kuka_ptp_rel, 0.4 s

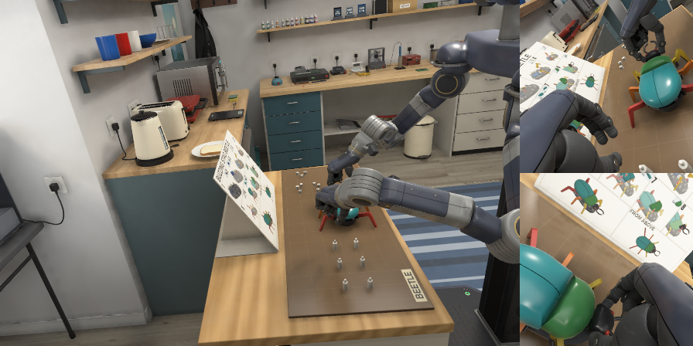R joints 34 43 -79 109 12 -90 57, 477 -73 886, 3 3 -100, 100 -3 3, 18, tips 15 24 124, 15 69 125, 6 45 63, -10 42 56, -22 42 51. L joints 54 58 -66 81 95 -74 -56, 529 177 941, 9 -24 -97, -33 91 -26, 16, tips 15 -31 124, 23 -62 125, 6 -62 125, -10 -40 66, -21 -39 60. Torso joints 563. Base. Camera 643 1006 1480, 8 -90 -42, -99 -4 -12

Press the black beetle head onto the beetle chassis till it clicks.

R: PTP_REL {A1 0.59, A2 -0.50, A3 -0.54, A4 -0.07, A5 -0.42, A6 0.53, A7 -0.15}
R: GRIP(3.2)
L: GRIP(16.6)
